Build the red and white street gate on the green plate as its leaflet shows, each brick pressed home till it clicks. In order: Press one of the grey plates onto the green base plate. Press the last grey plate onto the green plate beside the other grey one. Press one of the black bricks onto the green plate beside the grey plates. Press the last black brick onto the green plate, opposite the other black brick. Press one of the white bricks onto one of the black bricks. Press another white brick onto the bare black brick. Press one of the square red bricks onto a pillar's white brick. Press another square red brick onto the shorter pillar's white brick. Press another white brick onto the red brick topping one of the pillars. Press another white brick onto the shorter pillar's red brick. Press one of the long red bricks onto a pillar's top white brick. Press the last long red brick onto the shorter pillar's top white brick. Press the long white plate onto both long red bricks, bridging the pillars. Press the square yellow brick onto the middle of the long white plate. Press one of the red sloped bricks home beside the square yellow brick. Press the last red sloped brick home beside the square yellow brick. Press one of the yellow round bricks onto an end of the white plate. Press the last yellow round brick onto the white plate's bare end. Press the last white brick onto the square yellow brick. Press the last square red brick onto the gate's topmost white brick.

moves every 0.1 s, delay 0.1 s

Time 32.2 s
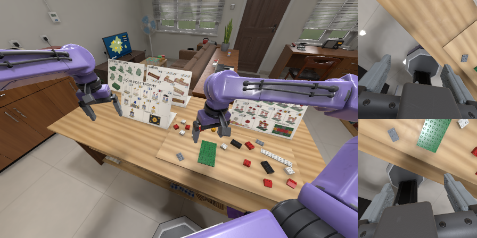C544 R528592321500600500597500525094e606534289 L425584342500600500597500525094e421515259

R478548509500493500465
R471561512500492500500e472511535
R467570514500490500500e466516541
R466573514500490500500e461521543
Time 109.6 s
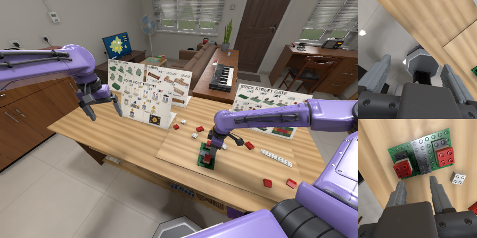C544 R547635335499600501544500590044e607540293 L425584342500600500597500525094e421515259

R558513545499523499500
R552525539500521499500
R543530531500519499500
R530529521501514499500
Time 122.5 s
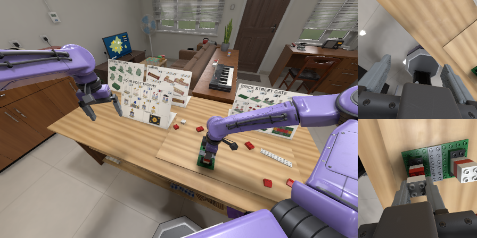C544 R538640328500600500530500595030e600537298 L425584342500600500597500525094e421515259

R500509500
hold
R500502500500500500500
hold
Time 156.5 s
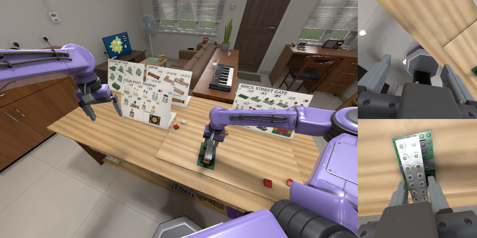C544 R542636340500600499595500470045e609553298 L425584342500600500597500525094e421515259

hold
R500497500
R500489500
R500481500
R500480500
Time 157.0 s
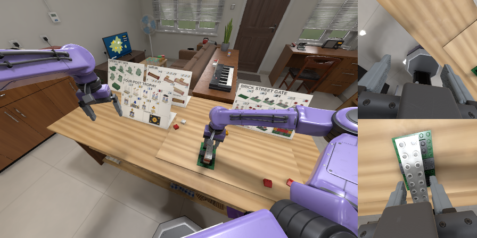C544 R542636339500600499595500470045e609553298 L425584342500600500597500525094e421515259

R500485500e502498497
R500492501e501501499
hold
hold
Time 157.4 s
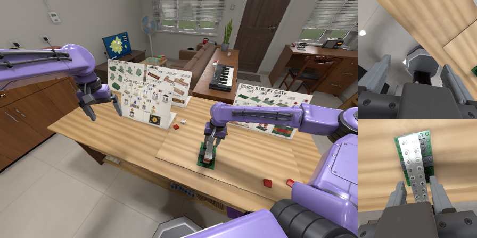C544 R542630340500600500595500470045e610552297 L425584342500600500597500525094e421515259

R499499500
hold
hold
hold
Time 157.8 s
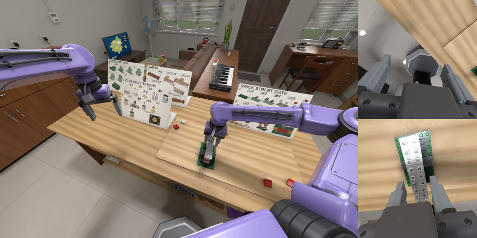C544 R542630340500600499595500470045e610552297 L425584342500600500597500525094e421515259

R500500500500500500460
R500500500500500500460
R500500500500500500463
hold
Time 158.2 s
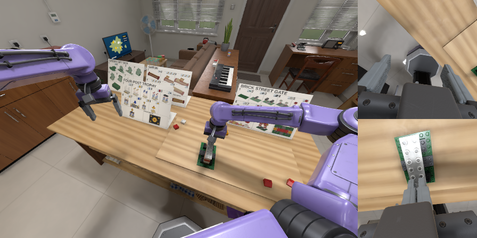C544 R542630340500600499595500470000e610552297 L425584342500600500597500525094e421515259

hold
R500503500
R500507500
R500512500
R500515499
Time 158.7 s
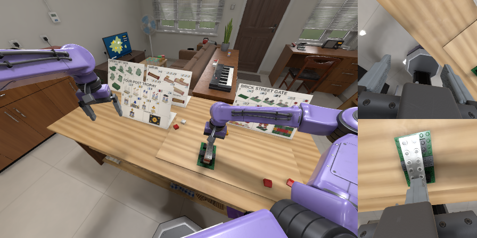C544 R542631340500600499595500470000e610552297 L425584342500600500597500525094e421515259

R500517499
R500516500
R500515500
hold
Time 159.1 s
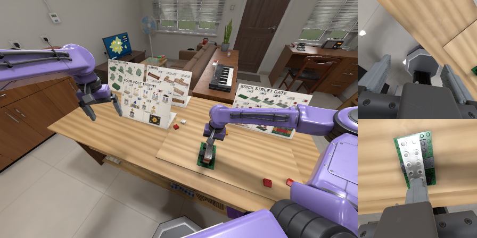C544 R542634341500600501595500470000e609553299 L425584342500600500597500525094e421515260

R501515500499500500500
hold
R501506500
R501494500
R501489500
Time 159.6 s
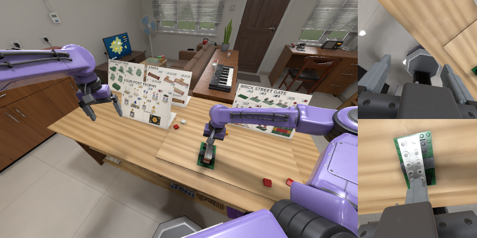C544 R542634341500600500595500470000e609552299 L425584342500600500597500525094e421515260

hold
hold
R499495498
hold
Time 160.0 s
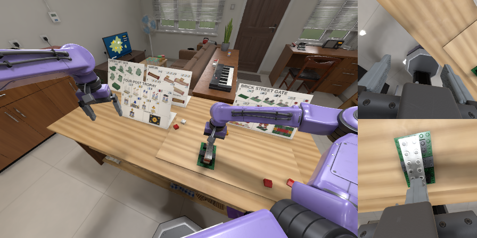C544 R542631340500600500595500470000e610551297 L425583342500600500597500525094e421515259

hold
R500500501500500500540
R500500500500500500540
R500500499500500500530
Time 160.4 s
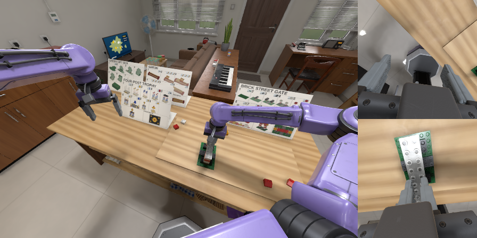C544 R542631340500600500595500470030e610551296 L425584341500600500597500525094e421514258

hold
R501500500
R506494507e504504498
R515486516500499500500
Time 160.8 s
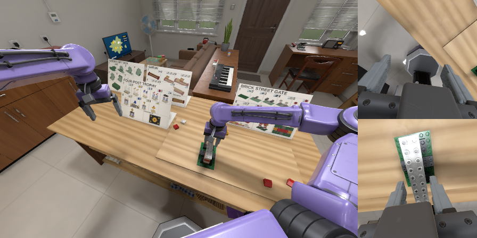C544 R542631340500600500595500470045e610551297 L425584342500600500597500525094e421515259

R529486531500496500500
R543493546500492500500
R553505557500490500500
R558515563500488500500e498513507
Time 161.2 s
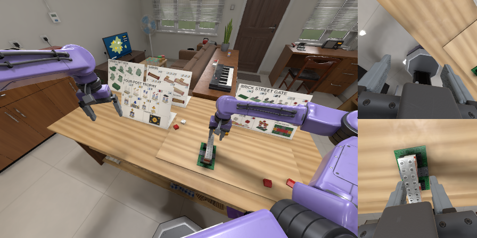C544 R551628349500600499597500474045e612553295 L425584342500600500597500525094e421515259

R559523564500488500500e493515513
R559529563501487499500e488516518
R553532557501488499500e484516521
R546533549501489499500e482517522
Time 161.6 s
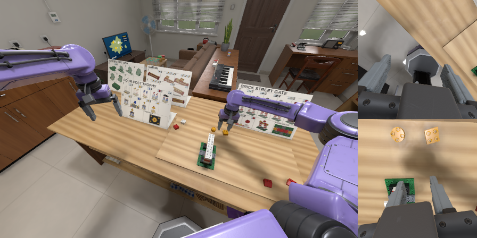C544 R568634369499600499599500487045e610557298 L425584342500600500597500525094e421514259

R534531537501492500500
R523528525502494500500
R513521514
hold
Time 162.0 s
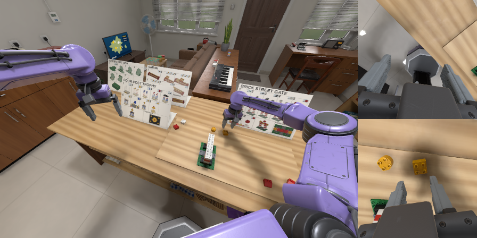C544 R579644380499600499600501496045e605562304 L425584341500600500597500525094e421515258

hold
hold
hold
hold
R501517500500502500500
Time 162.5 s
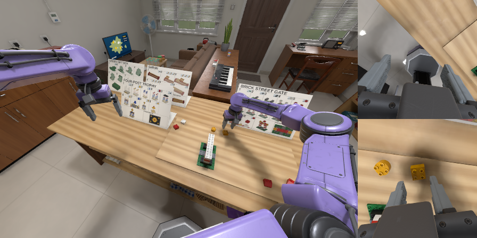C544 R580646381500600500600500497045e604563305 L425584342500600500597500525094e421515259

R502533500500503500500
R502541499499503499500
R501537500
R500526500500501500500
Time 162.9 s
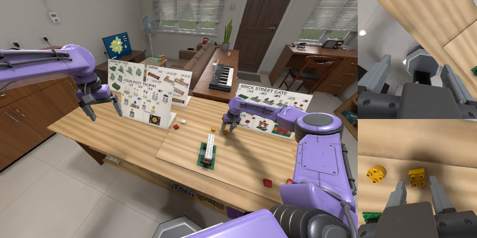C544 R581655381500600499600500494045e602566307 L425584342500600500597500525094e421515259

R499517499
R500509499
hold
R500502500
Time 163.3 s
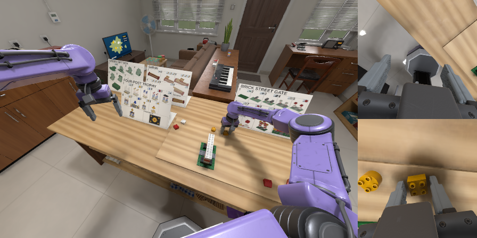C544 R580660381500600500600500494045e601568309 L425584342500600500597500525094e421515259

hold
hold
hold
R500500500500500500460
R500500500500500500460
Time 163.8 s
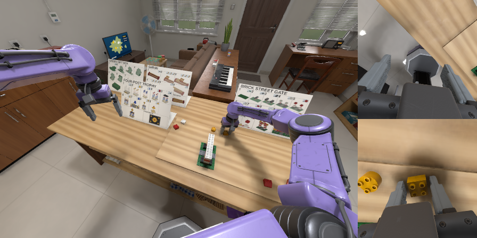C544 R580660381500600500600500494045e601568309 L425584342500600500597500525094e421515259

R500500500500500500466
hold
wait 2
R500487491500501500500
R499474481e522488481
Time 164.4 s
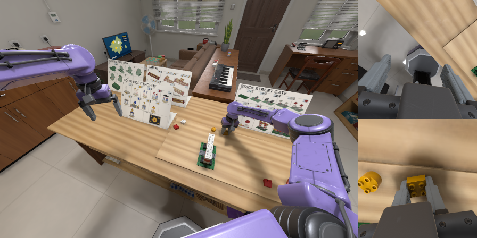C544 R580661381500600500600500494030e601568309 L425584342500600500597500525094e421515259

R495460463500504500500e535483468
R490453448500506500500e542485457
R483451438500508500500e542489452
R474452434499508500500e538498452
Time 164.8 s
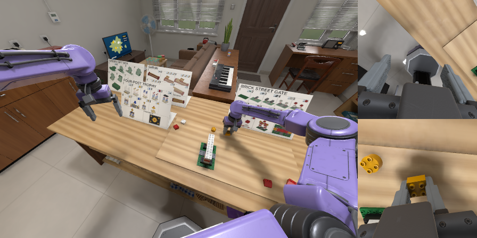C544 R580651372500600500600500491030e609564301 L425584341500600500597500525094e421515259

R464454436499509500500
R454457441498509500500
R443460450499509500500
R436464458499509500500
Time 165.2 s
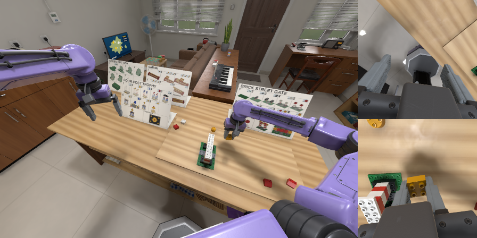C544 R570636353500600501598500481030e620563288 L425584342500600500597500525094e421515259

R435472468499508500500
R440480477499507500500e476472524
R452490486e477479523
R464499492499503500500
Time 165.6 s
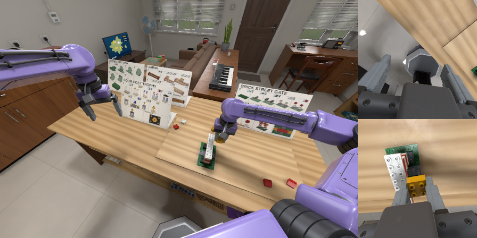C544 R551627342500600500596500473030e616556291 L425584342500600500597500525094e421515259

R478502496
hold
hold
hold
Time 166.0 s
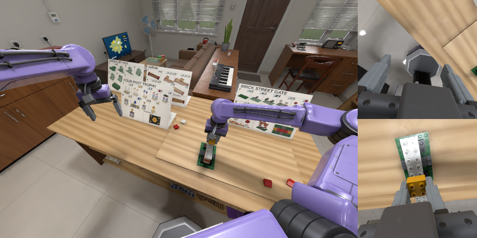C544 R543627340501600500596499470030e611553296 L425584342500600500597500525094e421515259

hold
R500506499
R500512499500500501500
R500516499
R500516499
